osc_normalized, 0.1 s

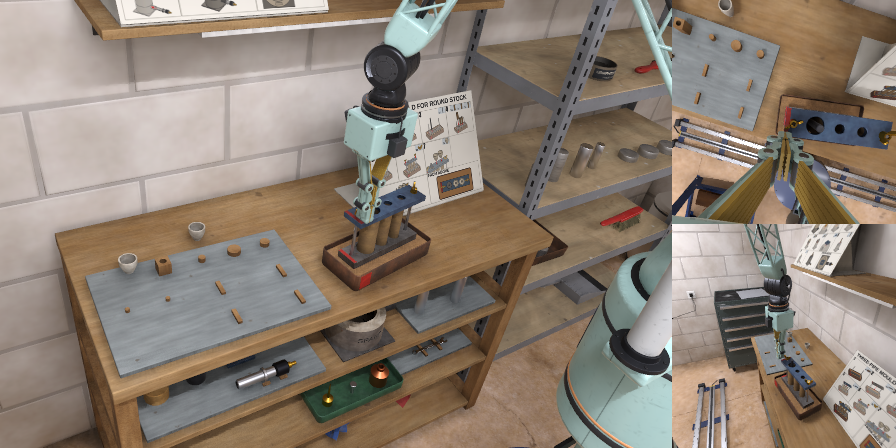R 550 343 208, 0 0 -100, 17 -99 0, 0. Camera -274 1015 947, 65 -47 -59, -51 -85 11

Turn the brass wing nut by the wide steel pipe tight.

[0.103, 0.025, 0.003, 0.000, 0.000, 0.000, 1.00]
